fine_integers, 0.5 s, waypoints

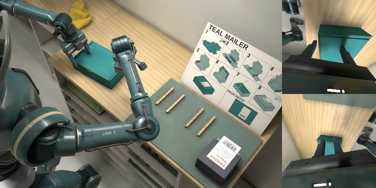R 503 -126 161, 26 15 -95, -90 -31 -30, 26. L 459 135 75, 10 -21 -97, 99 0 10, 76. Base. Camera -59 -721 1124, 42 40 -81, 67 -74 -1
50280,-12574,16111,-23373,16445,-1887,2599,45941,13534,7497,20723,20582,-1073,7648,0,0,0

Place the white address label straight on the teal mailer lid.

50415,-24868,17237,-26680,16184,-2395,2599,47702,12482,12843,20688,21036,-1178,6829,2,14,5
